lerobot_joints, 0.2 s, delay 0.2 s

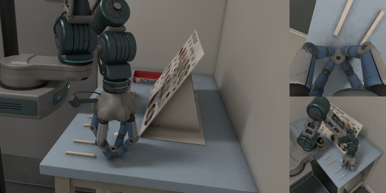R joints -7 64 16 128 0 35 -124, 390 -236 22, 1 0 -100, 40 92 0, 26, tips 0 -22 157, 24 0 157, 0 24 157, -22 0 157. Torso joints 593. Base. Camera 476 -888 430, -2 93 -37, 100 5 7
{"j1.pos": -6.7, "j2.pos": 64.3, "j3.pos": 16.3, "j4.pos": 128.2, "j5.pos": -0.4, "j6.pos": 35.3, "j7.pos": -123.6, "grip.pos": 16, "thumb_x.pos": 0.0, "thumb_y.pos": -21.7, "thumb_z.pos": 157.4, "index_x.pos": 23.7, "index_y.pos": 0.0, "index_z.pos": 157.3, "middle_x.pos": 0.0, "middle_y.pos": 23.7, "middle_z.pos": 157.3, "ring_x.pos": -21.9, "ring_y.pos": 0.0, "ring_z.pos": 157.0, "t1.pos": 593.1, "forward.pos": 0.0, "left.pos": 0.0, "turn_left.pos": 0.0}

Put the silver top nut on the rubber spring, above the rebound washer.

{"j1.pos": -8.3, "j2.pos": 64.6, "j3.pos": 9.4, "j4.pos": 129.9, "j5.pos": -0.4, "j6.pos": 40.5, "j7.pos": -124.8, "grip.pos": 7, "thumb_x.pos": 0.0, "thumb_y.pos": -11.7, "thumb_z.pos": 153.3, "index_x.pos": 7.6, "index_y.pos": 0.0, "index_z.pos": 149.7, "middle_x.pos": 0.0, "middle_y.pos": 7.4, "middle_z.pos": 149.7, "ring_x.pos": -7.2, "ring_y.pos": 0.0, "ring_z.pos": 149.9, "t1.pos": 593.1, "forward.pos": 0.1, "left.pos": 0.0, "turn_left.pos": 0.0}
